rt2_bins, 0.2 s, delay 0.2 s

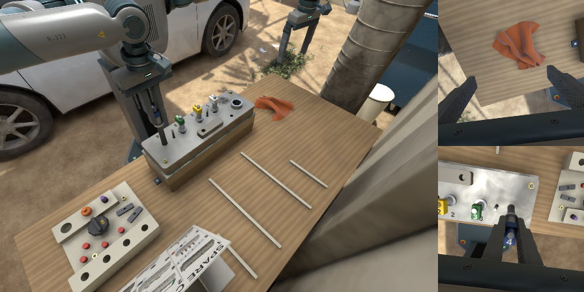R 485 -180 1056, 0 -1 -100, 0 -100 1, 18. L 544 447 1040, 0 0 -100, -18 -98 0, 128. Base. Camera 918 -356 1482, -43 43 -79, 70 72 1

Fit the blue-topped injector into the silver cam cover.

0 128 128 117 128 128 128 254 128 128 128 128 128 128 1 128 128 128
